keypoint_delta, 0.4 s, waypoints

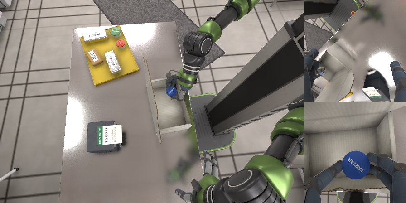R 89 671 294, -36 93 -8, -20 0 98, 38, tips 0 -28 145, 12 28 147, -12 27 146. L 132 562 -31, -2 94 34, -64 25 -73, 126, tips 0 75 145, 12 -74 147, -12 -74 147. Base. Camera 764, 0 94 35, 100 -1 0

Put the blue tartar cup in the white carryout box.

R500561501498500514504500485t500508499i500492498m500493499 L500500500 B500500500
